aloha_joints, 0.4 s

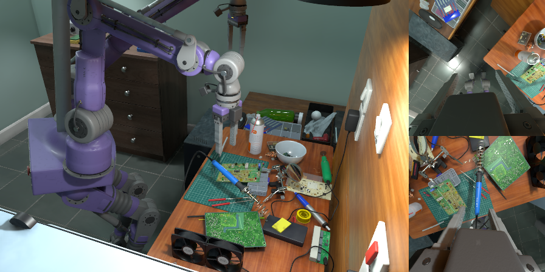R joints 45 0 100 7 82 26, 271 -470 208, 0 -1 -100, -94 -33 0, 50. L joints -21 43 51 -4 81 22, 541 -34 328, 0 0 -100, 0 -100 0, 80. Torso joints 225. Camera -138 -1190 763, 36 76 -54, 91 -42 1
[-0.372, 0.748, 0.891, -0.065, 1.408, 0.377, 1.00, 0.778, 0.007, 1.753, 0.116, 1.436, 0.449, 0.62, 0.225]

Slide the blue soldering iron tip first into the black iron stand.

[-0.372, 0.748, 0.890, -0.064, 1.408, 0.377, 1.00, 0.777, -0.004, 1.736, 0.116, 1.437, 0.449, 0.62, 0.225]
